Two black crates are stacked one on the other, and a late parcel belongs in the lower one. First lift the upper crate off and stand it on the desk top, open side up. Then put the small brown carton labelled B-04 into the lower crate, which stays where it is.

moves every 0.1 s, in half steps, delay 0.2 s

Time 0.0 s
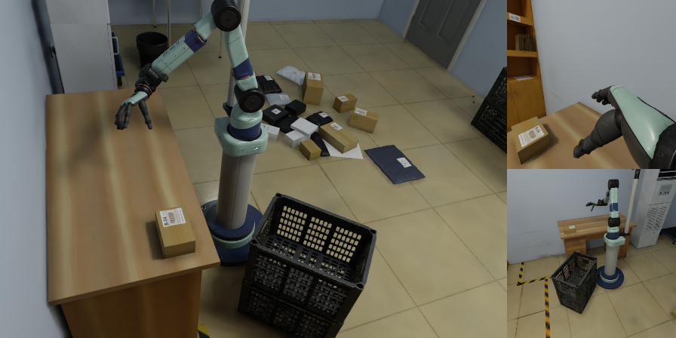C542 R420737552523568431436457436096t515488623i521606624m504606625r487607622l472604602e491652623

hold
R510502490500496498500
R525502475500492496500
R548506450502484494500
R571508427504476490500
R592510406509466486500
R609510391513460485500
R620512379517456485500
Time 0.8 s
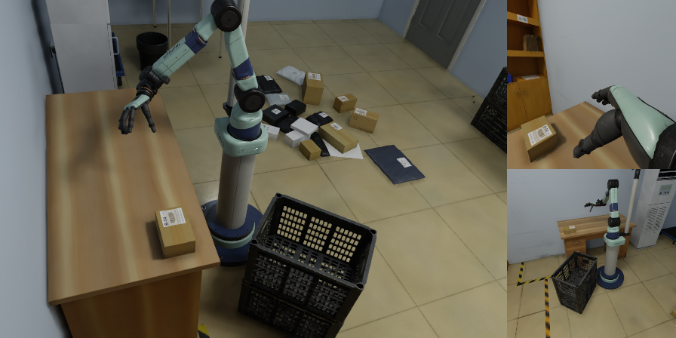C542 R426738546530568433439459432096t515488623i521606624m504606625r487607622l472604602e492652621

R624512373521456487500
R626512372525456489500
R628510372528456491500
R630512372530460493500
R632510372532462497500
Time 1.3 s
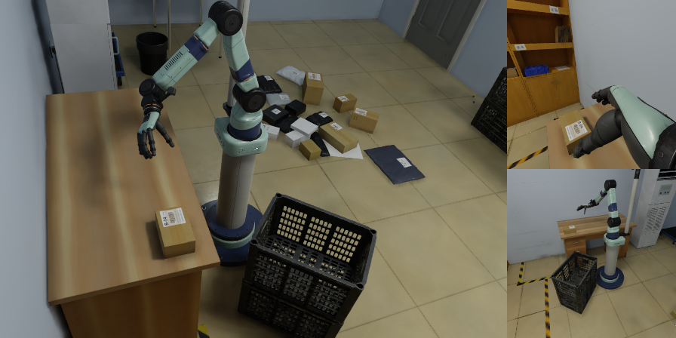C542 R452741522555571456460475412096t515488623i521606624m504606625r487607622l472604602e491654612

R636514374532468501500
R638516378532472505500
R643522386532478509500
R649526395532482511500
R656532405531486513500
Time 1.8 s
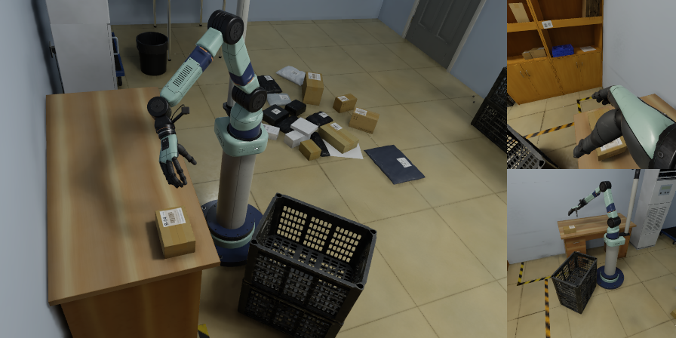C542 R475743501563576483481494402096t515488623i521606624m504606625r487607622l472604602e493656601

R660538417529490515500
R663544429525494517500
R667550443523498519500
R668556457519500521500
R669562472517500521500
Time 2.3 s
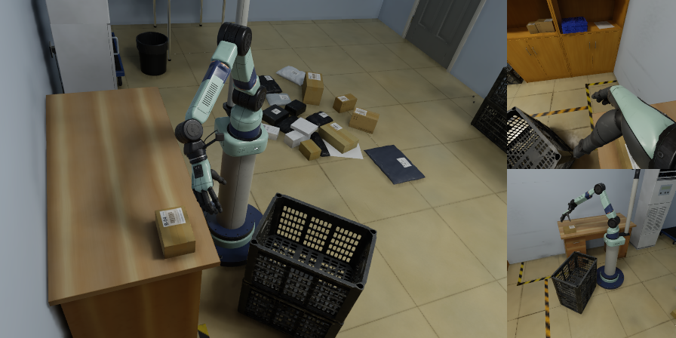C542 R508751482556582508491516402096t515488623i521606624m504606625r487607622l472604602e506660584

R669566486513500519500
R668572500511502517500
R666576509509502516500
R665578517507500514500
R663580521506498510500
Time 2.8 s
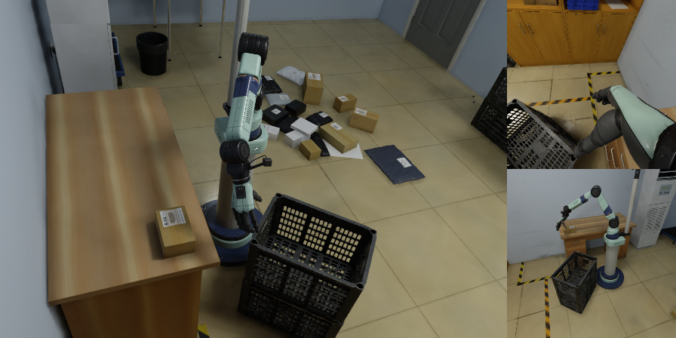C542 R540764478546587517488525404096t515488623i521606624m504606625r487607622l472604602e523663577

R659582525506498506500
R653588525506498504500
R643598522506500502500
R629614520508502500500
R609628517510506498500
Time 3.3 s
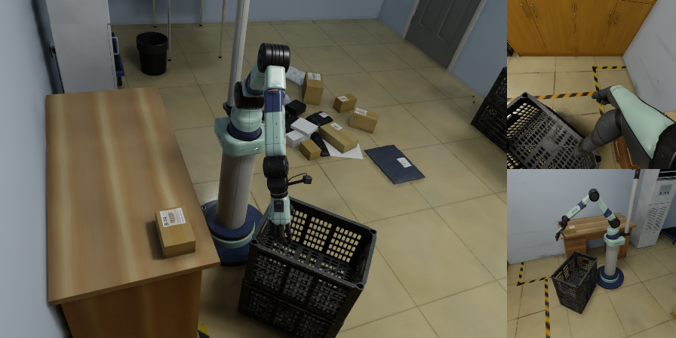C542 R568778481541589521487529405096t515488623i521606624m504606625r487607622l472604602e538667573

R587640514510508498500
R565646513510510500500
R546646510510512502500
R528640507508514502500
R516620505506512502500
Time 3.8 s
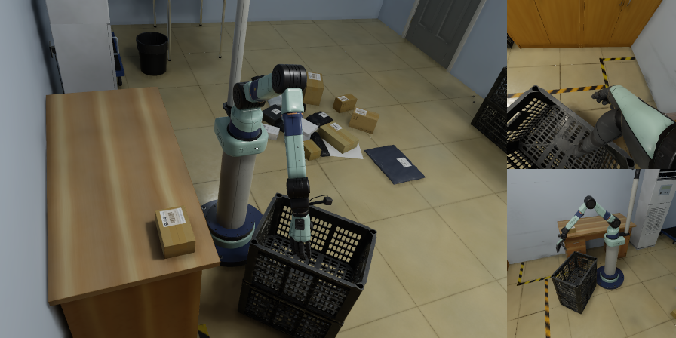C542 R589802484541587526484535408096t515488623i521606624m504606625r487607622l472604602e553681563

R508594504504510502500
R506562502
hold
R500516500
hold
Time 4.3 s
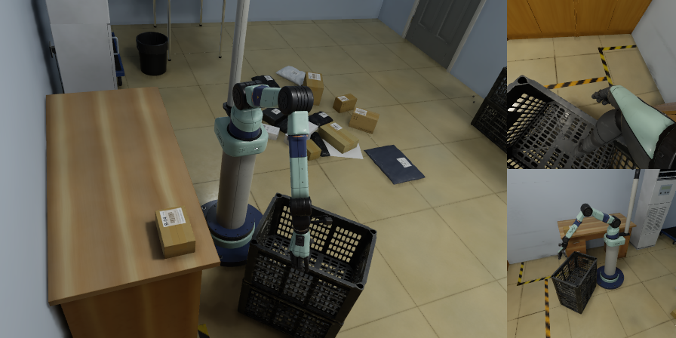C542 R593825485542587526476538411096t515488623i521606624m504606625r487607622l472604602e560696555

R500502500
hold
Rt500501500i500499500m500499500r500499500l500499500
R498510500t500505501i500495501m500495500r500495500l500497502
R498528502i500493501
R496550502t500508501i500493501m500495500r500495500
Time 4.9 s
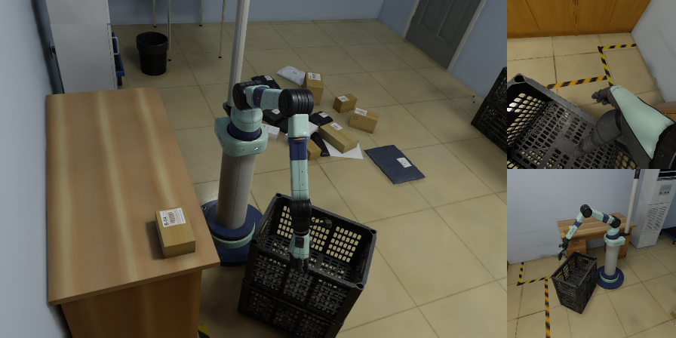C542 R593826485542587526476538411096t515489623i521604625m504606625r487606622l472603603e560697555

R496568502t500507500i500494500m500495500r500495500l500497501
R494580502t500506500i500495500m500495500r500495500l500497502
R494586502t500505500i500496500m500495500r500495500
R496584502500500500500t500506500i500495500m500495500r500495500l500501500
R498582502t500506500i500495500m500495500r500495500l500499501
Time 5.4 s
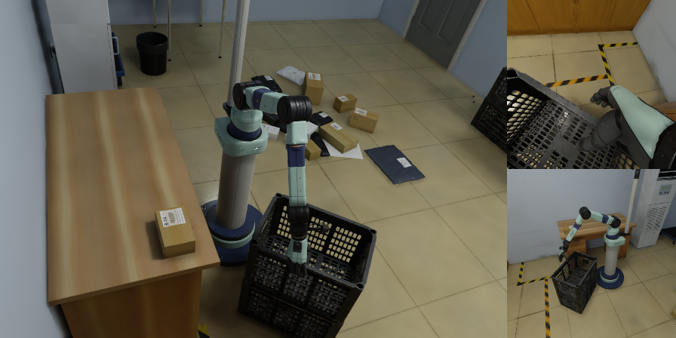C542 R592836486542587526476538411082t515499624i521594625m504598625r488598622l472599605e560703551

R498574502t500506500i500496500m500495500r500495500l501498501
R500562500t500505500i500495500m500495500r500495500l501497501
R500544500500500500500t500505500i500495500m500495500r500495500l500497501
Rt500505500i500495500m500495500r500495500l500498501
Rt500504500i500495500m500495500r500495500l500494503
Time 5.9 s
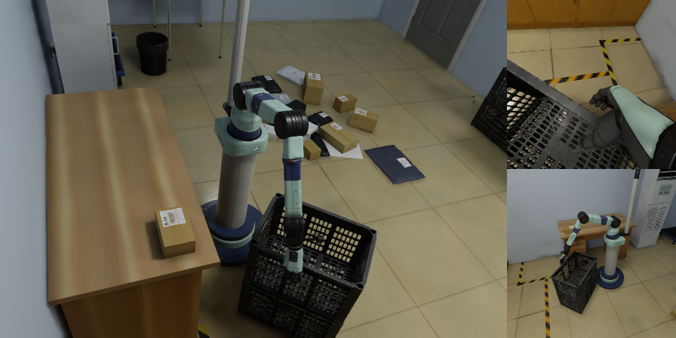C542 R592851486542587527476539411067t515507624i521587625m504590625r488590622l472597606e559715546

Rt500504500i500495500m500495500r500495500l500488503
Rt500504500i500495500m500495500r500495500l500497501
Rt500504500i500495500m500495500r500495500l500494500
Rt500503500i500495500m500495500r500495500l500496500
Rt500503500i500495500m500495500r500495500
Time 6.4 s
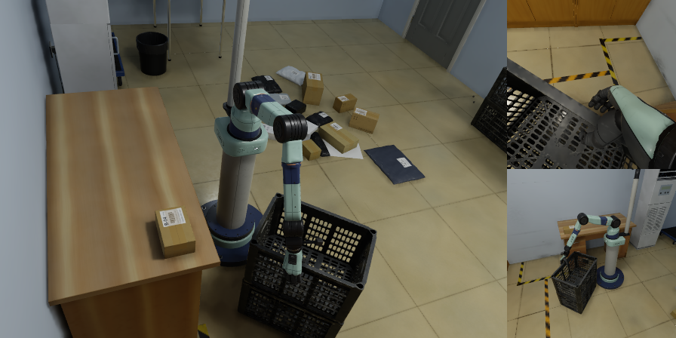C542 R592854486542587527477539411052t515514624i521579625m504582625r488582622l472587609e558718545

Rt500503500i500495500m500495500r500495500l500495500
Rt500504500i500495500m500495500r500495500l500495500
Ri500495500m500495500r500495500l500496500
Rt500504500i500495500m500495500r500495500l500495500
Rt500499500i500495500m500495500r500495500l500495500
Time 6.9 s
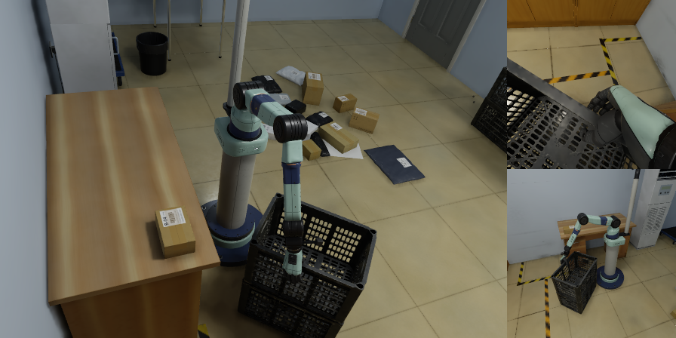C542 R592854486542587527476539411040t515518624i521571625m504574625r488574622l472580609e559718545

Ri500494500m500495500r500495500l500495500
Ri500494500m500495500r500495500l500495500
Ri500494500m500495500r500495500l500495500
Ri500494500m500495500r500495500l500495500
Ri500494500m500495500r500495500l500495500
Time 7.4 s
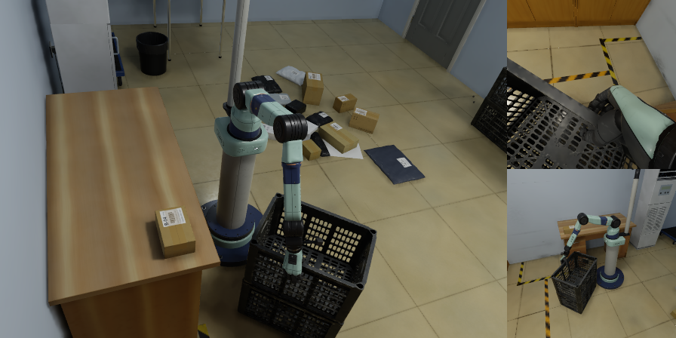C542 R592854486542587527476539411031t515519624i521563626m504566625r488566622l472572609e559718545

Ri500494500m500495500r500495500l500494500
Ri500494500m500495500r500495500l501494500
Ri500499499m500495500r500495500l501494500
Rm500495500r500495500l500494500
Rm500495500r500495500l500495500
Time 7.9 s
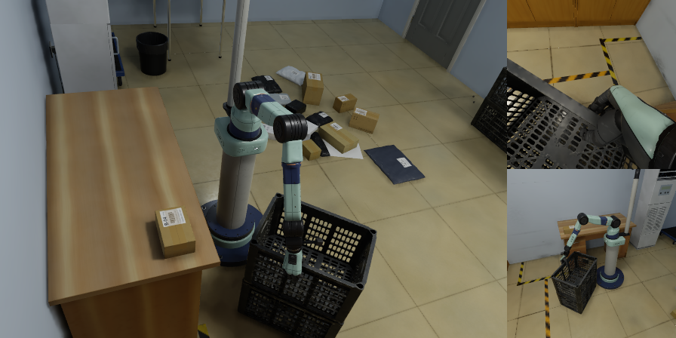C542 R592854486542587527476539411024t515518624i521556626m504559625r488558622l472564609e559718545

Rt500504500i500498500m500499500r500494500l500493500
Rt501519496i500491497m500496497l500493500
Rt502532491i499484493m500493495r500495498
Rt503535487i498480490m500489494r501492496
Rt502526490i498480490r502491495
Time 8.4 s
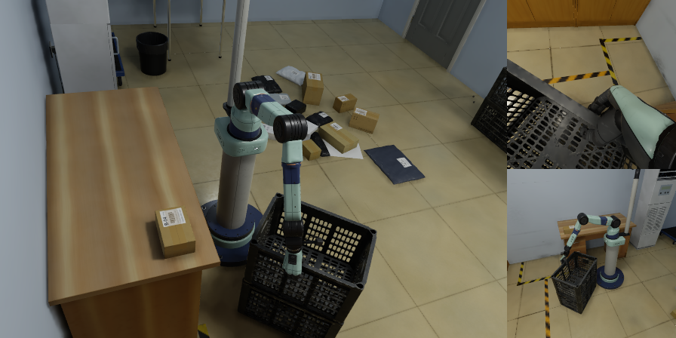C542 R592854486541587526476538411011t516528623i521554625m504554625r487552623l472553610e559718545

Rt503527490i498478490m501488495l500498500
hold
Rr501493496
Rm502488494
hold
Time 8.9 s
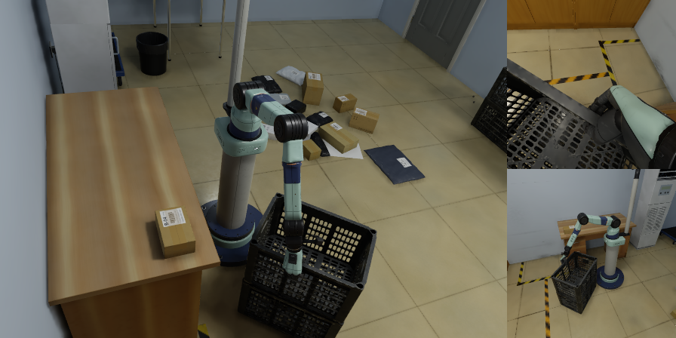C542 R592854486541588525476536410007t516531622i520552625m503553625r488551622l472550609e559717546

R500496502506502498500
R500484502506506498500
R500466502506512498500
R500442500506516498500
R500408498506514498500
R500376498
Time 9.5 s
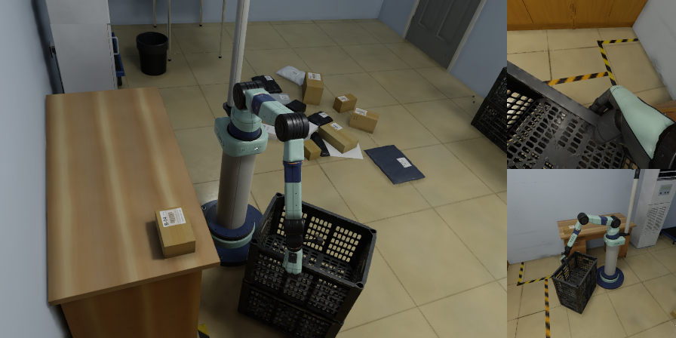C542 R592853486542588523474536411007t515531622i520552625m503553625r488552621l472549609e560716546

R496342496508506496500
R494322498
R490310496
R484308495
R480308493
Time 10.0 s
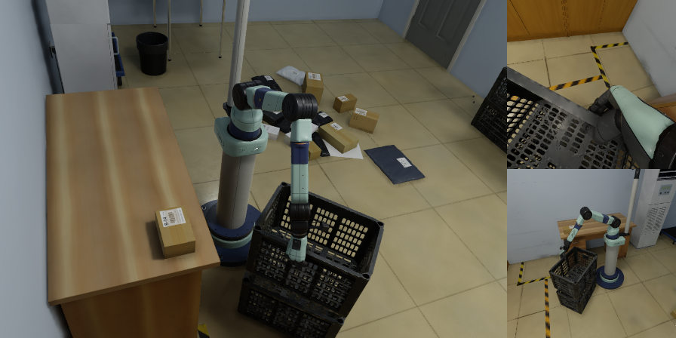C542 R591826485543588519467535412007t515531622i520552625m503554625r488552621l472549609e564693559

R476308491510502496500
R476306491
R474306491
R474308491508502496500
R472308489e465440559
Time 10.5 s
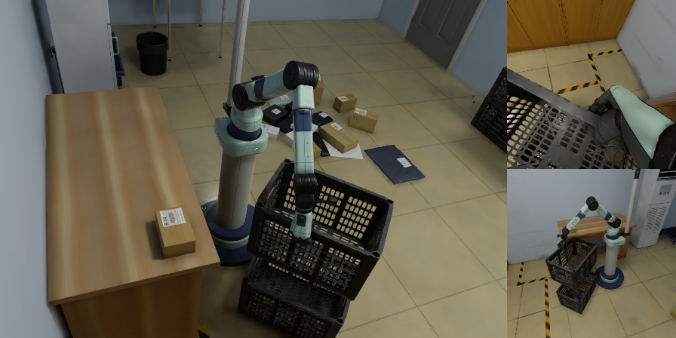C542 R588794484543588519466535413007t515531622i520551625m503554625r488552621l472549610e562677572

R464310488508502496500
R454312488508504496500t503527490i499479489m502487493r501493497l500499499
R435318487508506494500
R417326484508506494500
R393342483508508496500
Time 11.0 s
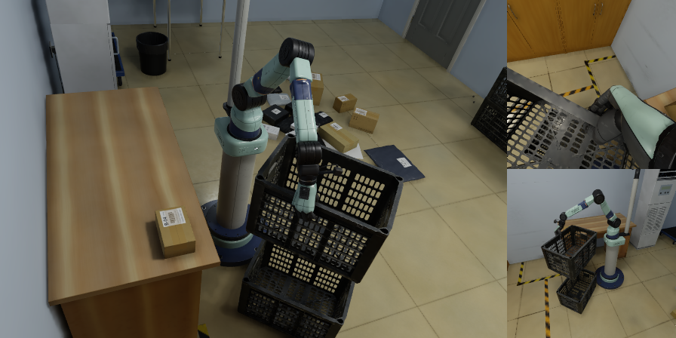C542 R582758482543589518465535413007t515531622i520551625m504554625r488552621l472549609e556664585

R377358482510510496500
R357382482510512496500
R341402481508514496500
R331426482508514494500
R321442484508514494500
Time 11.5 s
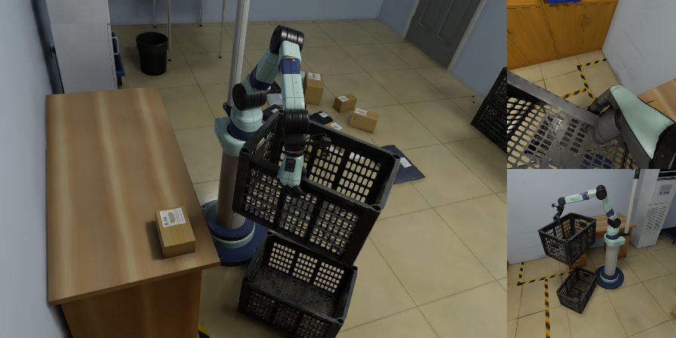C542 R563729479544588516460535415007t515531622i521551625m507553625r488553622l472549609e546658590

R316458488508516494500t504527490m498489494r501492496l501498500
R314466496508516496500
R314472506506516496500e449510470
R315474518506516494500
R317478528506516494500
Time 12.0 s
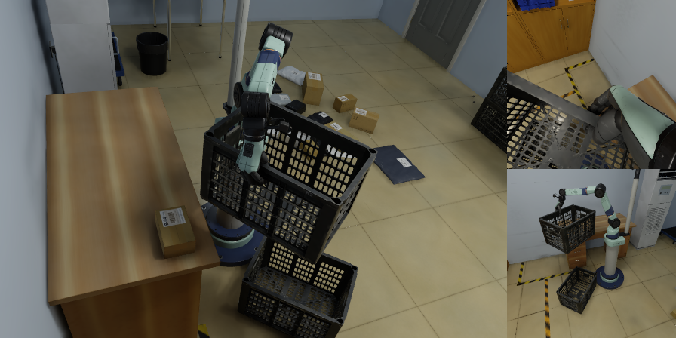C542 R529718476546588511452535420007t515531622i521551625m505553625r488553621l472549609e536657588

R316482538508518494500
R318486546510518492500
R319488554512518493500
R321492562512516491500
R325492568510516490500
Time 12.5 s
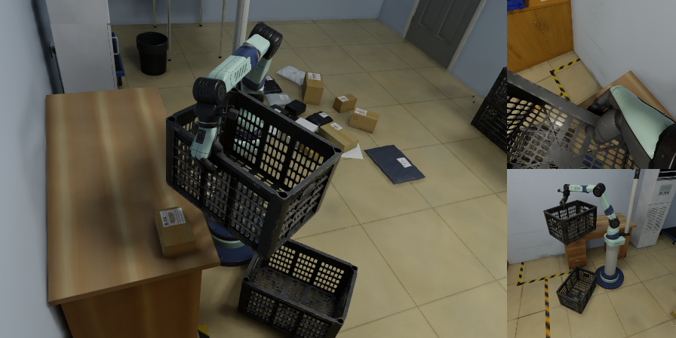C542 R493714481547588506443535426007t515531622i521551625m504554625r488553621l472549609e526657586

R326496574510516492500
R328498578508516492500
R330500582508516492500
R332500585506518492500
R336498587506518492500
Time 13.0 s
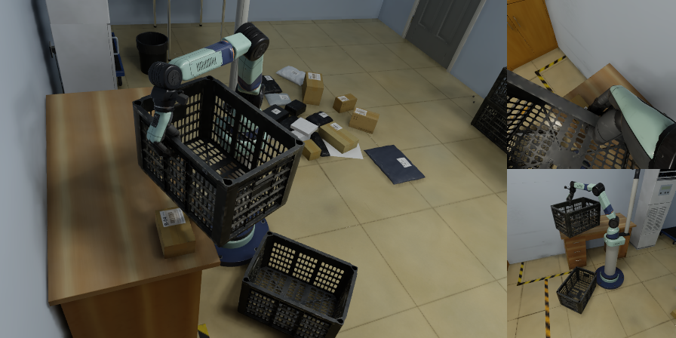C542 R459714494549587503436538433007t515531622i521551625m504554625r488553621l472549609e514659584

R338502591506516494500e426524493
R341500597506516494500e424526495
R347502601506516494500e420528498
R353504606508514492500e416530504
R357504610506514492500e411532510
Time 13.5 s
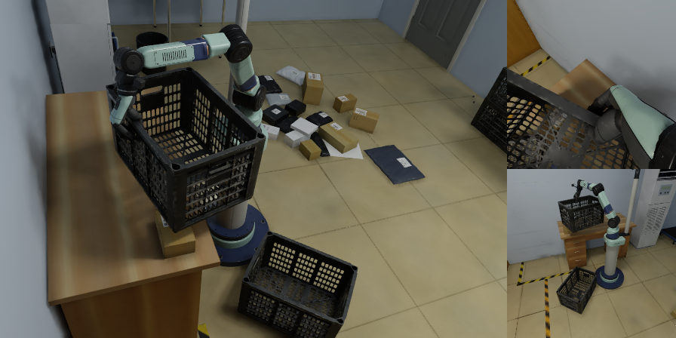C542 R427714510548587497428538441007t515531622i521551625m504554625r488553621l472549609e500662583

R363504614506514490500t505527490i498479488r501493497l502499499e411534514
R369504618506514490500e411534520
R376504623506514490500e413534526
R382506629506512490500e414534532
R390506633506512490500e416534538
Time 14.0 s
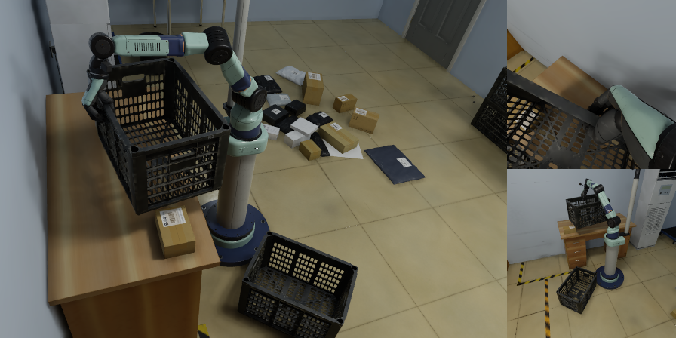C542 R399715531547588493423538449007t515531622i521551625m504554625r488553621l473549609e484667586

R398508636504512490500e420534542
R406508638504510490500e422536547
R412508640504510490500t505526491m501488494l500499499e424538553
R414508642504510490500e421542559
R415508644504510490500e419548564
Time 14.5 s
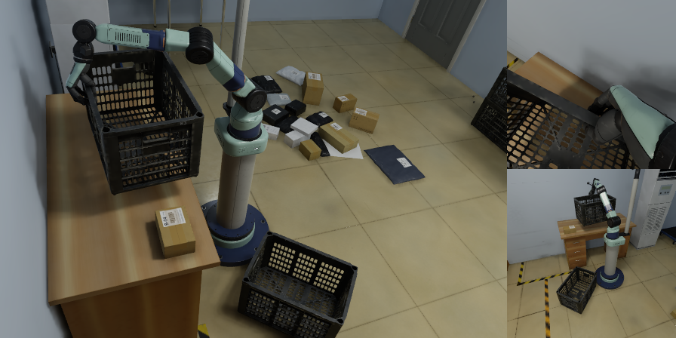C542 R378717557547588489418538456007t515531622i521551625m504554625r488553621l473549609e469673594

R418512642504510490500e417554570
R422518639504508490500e417562574
R430528633504508490500e423564575
R438542625e431564571
R449554612505506488500e443558562
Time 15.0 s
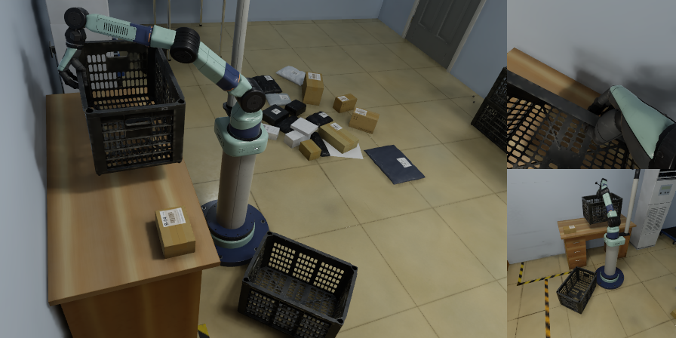C542 R362720584545588486415537462007t515530623i521551625m505553625r488553621l472549608e455680606

R460566598e454552552
R470574585e464544538
R479578573e471538529
R485574559502500490500e477532521
R490564548e481528517
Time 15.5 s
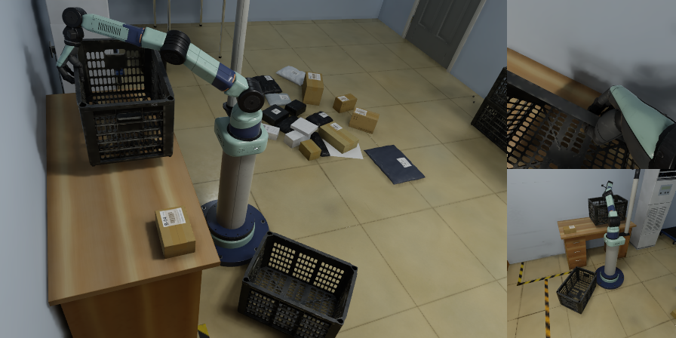C542 R352731606545588485414538465007t515530623i521551625m505553625r488553621l472549608e446689617

R493544532e483524513
Re488520509
R500508508
hold
R502498502503500488500t506526491l499499500
